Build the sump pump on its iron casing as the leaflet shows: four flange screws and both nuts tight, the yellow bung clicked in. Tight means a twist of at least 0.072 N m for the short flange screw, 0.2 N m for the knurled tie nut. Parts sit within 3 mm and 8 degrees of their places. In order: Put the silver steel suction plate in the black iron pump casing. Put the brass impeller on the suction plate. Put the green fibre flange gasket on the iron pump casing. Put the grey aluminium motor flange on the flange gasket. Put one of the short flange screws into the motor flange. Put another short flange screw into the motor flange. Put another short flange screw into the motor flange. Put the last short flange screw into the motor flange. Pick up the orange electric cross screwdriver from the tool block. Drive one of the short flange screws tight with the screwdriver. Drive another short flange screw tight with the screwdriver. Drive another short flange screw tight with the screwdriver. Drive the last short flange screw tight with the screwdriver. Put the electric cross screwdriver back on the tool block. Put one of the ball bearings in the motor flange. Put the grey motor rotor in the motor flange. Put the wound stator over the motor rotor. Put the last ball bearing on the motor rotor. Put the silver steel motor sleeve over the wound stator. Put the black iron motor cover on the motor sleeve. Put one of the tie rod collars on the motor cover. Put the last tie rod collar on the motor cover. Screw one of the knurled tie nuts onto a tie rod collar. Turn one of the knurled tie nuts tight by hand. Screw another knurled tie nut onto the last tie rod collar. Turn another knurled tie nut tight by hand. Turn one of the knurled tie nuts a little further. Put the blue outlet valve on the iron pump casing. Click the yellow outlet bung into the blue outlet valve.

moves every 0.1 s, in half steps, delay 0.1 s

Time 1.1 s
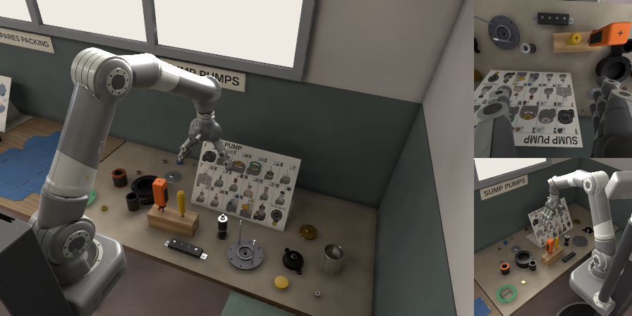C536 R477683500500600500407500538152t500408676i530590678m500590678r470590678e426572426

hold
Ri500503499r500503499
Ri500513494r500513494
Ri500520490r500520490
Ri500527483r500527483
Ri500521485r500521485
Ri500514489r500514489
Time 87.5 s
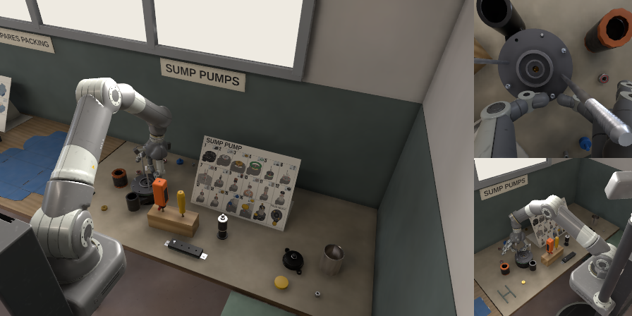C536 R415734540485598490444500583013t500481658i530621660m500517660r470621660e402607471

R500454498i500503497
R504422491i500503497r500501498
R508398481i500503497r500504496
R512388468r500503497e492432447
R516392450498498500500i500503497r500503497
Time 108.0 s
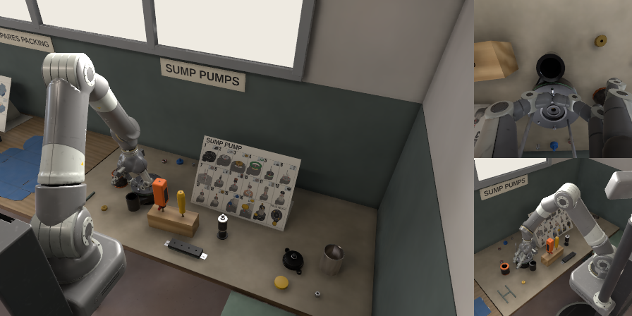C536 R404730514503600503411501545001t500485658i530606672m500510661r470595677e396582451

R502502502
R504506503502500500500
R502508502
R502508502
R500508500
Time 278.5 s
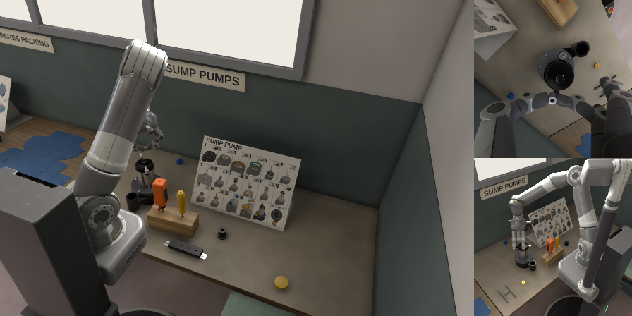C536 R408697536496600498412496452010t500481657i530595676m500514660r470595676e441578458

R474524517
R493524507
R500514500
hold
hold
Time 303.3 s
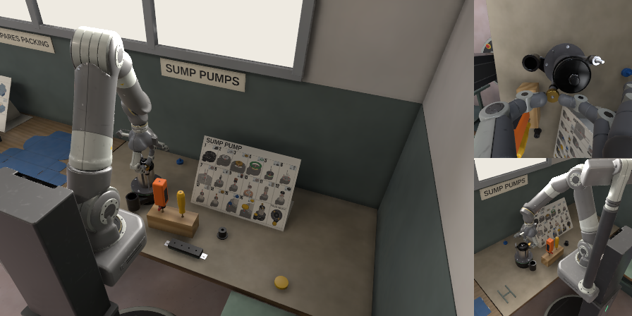C536 R415705515500600500545500589018t500478658i530625657m500519660r470624657e417566446

R500500500500594500500t500503499i500493506m500496499r500494505
R500500500500592500500i500494505r500494505
R500500500500592500500t500504498i500493505m500495498r500493505
R500502500500592500500i500493505m500494498r500492506
R500502500500592500500t500505498i500492505m500493497r500492506
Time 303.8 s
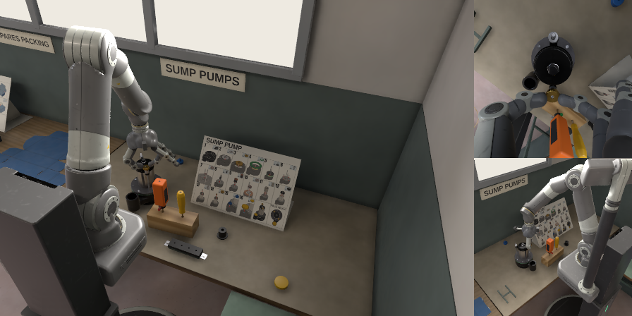C536 R415705515500600500598500520018t500478658i530614665m500519660r470615665e413565446

R500502500500592500500i500492505m500492497r500492505
R498502500500586500500i500492505r500493504
R500502500500552498500i500492505r500495503
R500502500500516500500i500492504r500493504
R500502500500502500500
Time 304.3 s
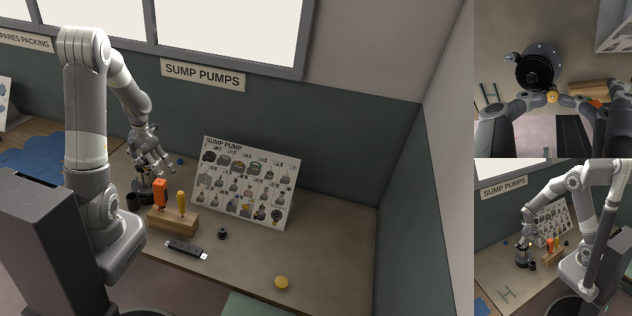C536 R415705515500600500588500453018t500478658i530603673m500519660r470605672e410565446

Ri500496502
Ri500496502r500497501
Rt500504498i500497501m500494498
R500502500498498500500t500501499i500500499m500498499r500501500
R500502500498490500500t500499500i500503499m500501500r500502499
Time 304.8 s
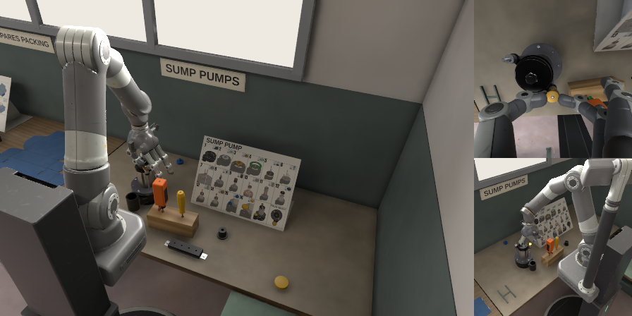C536 R415705515500600500588500453018t500478658i530595676m500519660r470598675e410565446

R500502500500458500500t500498500i500503499m500502500
R500500500500426500500t500497500m500502500
R502500500500410500500m500502500
R500500502500408500500t500499500i500506497r500506497
R500500502500408500500i500516491r500515491
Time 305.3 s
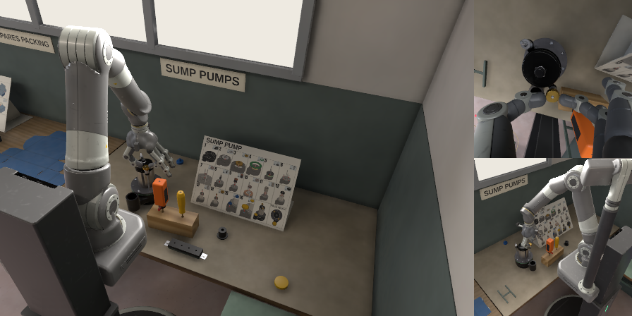C536 R415705515500600500600500509022t500475658i530599675m500521660r470600674e413565446

R500500500500408500500i500516490r500516490
R500500500500406502500i500513491r500514490e522502500
R500500500500408500500i500509492r500511491
R500500502500408500500i500509493
R498500502500414500500i500507494r500505496
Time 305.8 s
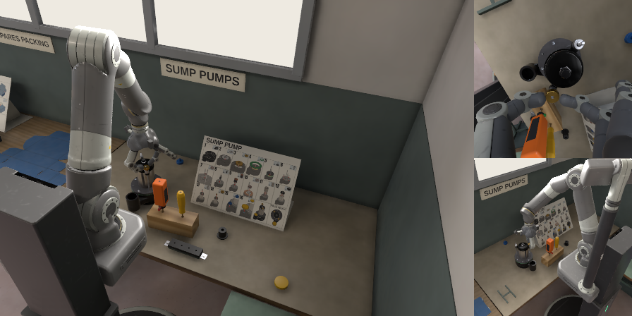C536 R415705516500600500554500584023t500475658i530619662m500522660r470621660e417566446

R500500500500448500500m500500501
Rr500501499
hold
hold
Rt500505500m500495500r500501499
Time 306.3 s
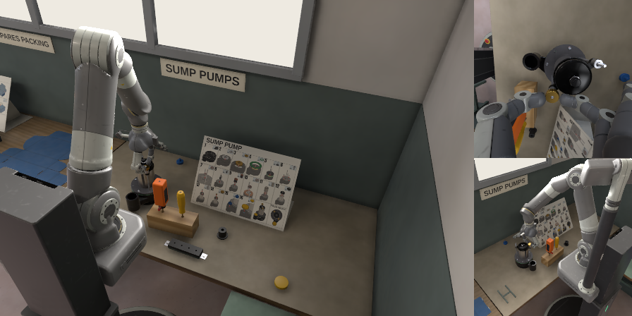C536 R415705516500600500525500597023t500475658i530624657m500522660r470624658e418566446

R500500500500508500500
R500500500500540500500t500505500m500494500
R500500500500574500500t500501499i500499501m500497498r500499501
R502500500500590500500t500502498i500495504m500495496r500495504
R502502500500594500500i500493506r500493506
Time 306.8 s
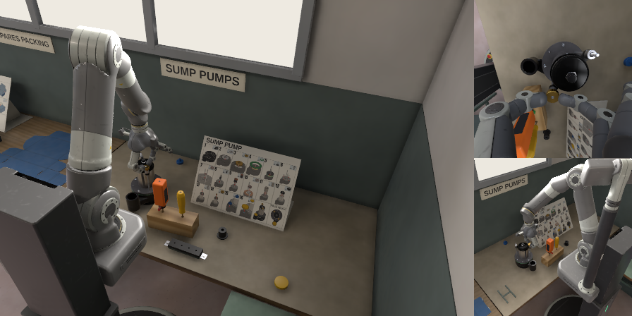C536 R415705516500600500560500580018t500478658i530624657m500519661r470624657e416565446

R500502498500592500500t500503498i500492506m500495498r500492506
R500500498500592500500i500492506r500492506
R500500498500594500500i500492506r500492506
R500500498500594500500i500493505r500493505
R498500498500592500500
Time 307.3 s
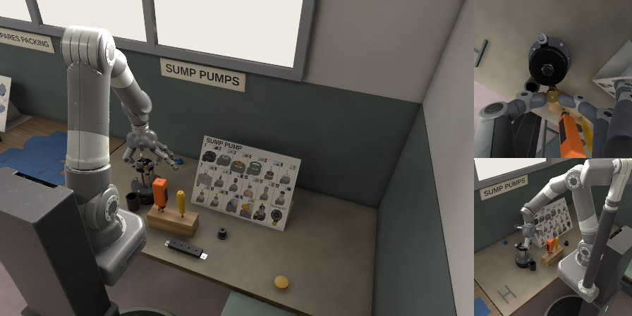C536 R415705515500600500600500502018t500477658i530612667m500518660r470612667e412565446

R498502498500586500500t500504498i500496502r500496503
R498502498500552500500i500495503m500494498r500495503
R498502500500516500500i500494503m500493497r500495503
Rt500505498i500493504m500492497r500495503
Ri500493504r500494503
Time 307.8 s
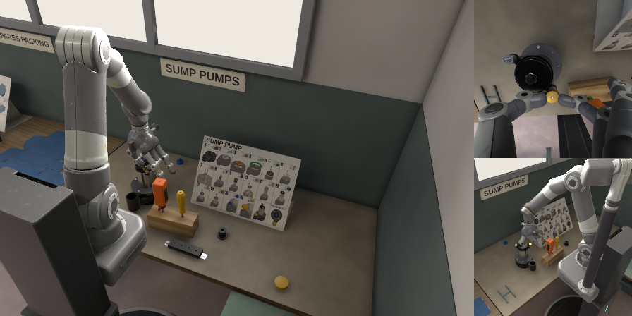C536 R415705515500600500588500453018t500478658i530604671m500519660r470605671e410565446

Rt500504498i500496502m500494498r500496502
Rt500501499i500501499m500498499r500501499
R498500500500490500500t500499500i500504497m500501500r500504498
R500500500500458500500t500497500m500502500
R500502500500426500500i500503499m500502500
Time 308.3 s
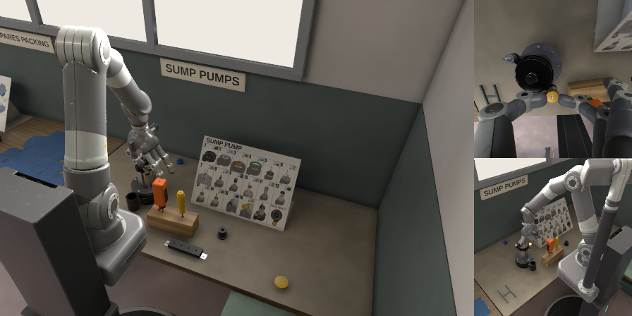C536 R415705515500600500592500460019t500478658i530602672m500519660r470604672e411565446

R502502500500410500500t500498500
R500500502500406500500
R500498502500408500500i500504497m500501500r500505497e520502500
R500500500500408500500i500512492r500512492
R502500500500408500500i500513491r500512492
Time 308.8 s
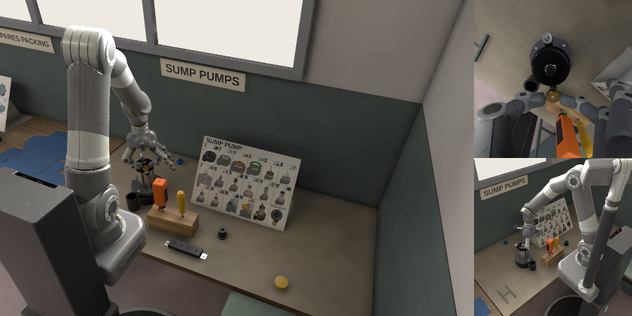C536 R415705515500600500590500544023t500475657i530606670m500521660r470608670e415565446

R500500502500408500500i500511492r500511492
R498500502500408500500t500501500i500509493r500508493
R498500500500414500500i500507495r500506495
R500500500500448500500i500505496r500504496
R500500500500484500500
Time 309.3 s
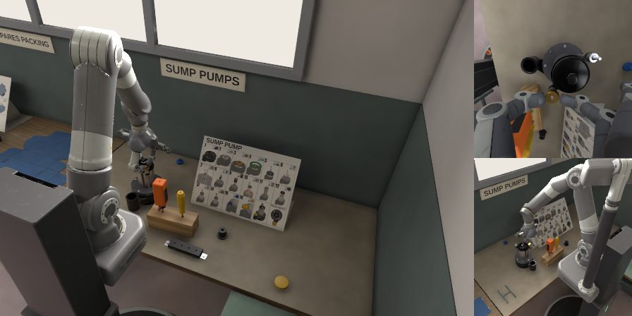C536 R415705516500600500527500596023t500476657i530624658m500522660r470623658e418566446

Rr500500499
Ri500503497r500503497
Rt500504500i500503497m500496500
Rt500505500m500495500
R500500500500508500500t500499500
